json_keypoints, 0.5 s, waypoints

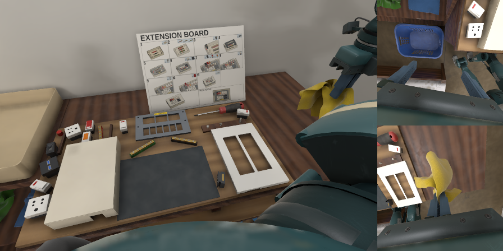R 212 -594 224, 1 -1 -100, -36 -93 0, 3. L 398 310 165, -1 -1 -100, -50 -87 1, 110. Base. Head -34 46. Camera 96 -45 511, 58 -39 -72, -55 -83 0
{"right": {"points": [211.0, -593.0, 343.6, 215.8, -583.1, 223.6, 207.6, -604.4, 223.7]}, "left": {"points": [399.2, 310.7, 284.6, 365.7, 253.8, 165.2, 430.8, 366.3, 164.1]}, "base": [0.0, 0.0, 0.000], "head": [-0.588, 0.798]}

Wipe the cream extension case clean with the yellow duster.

{"right": {"points": [261.6, -481.1, 343.2, 269.9, -469.3, 223.7, 262.8, -488.0, 223.0]}, "left": {"points": [399.1, 310.8, 284.2, 365.7, 253.9, 164.8, 430.8, 366.4, 163.7]}}
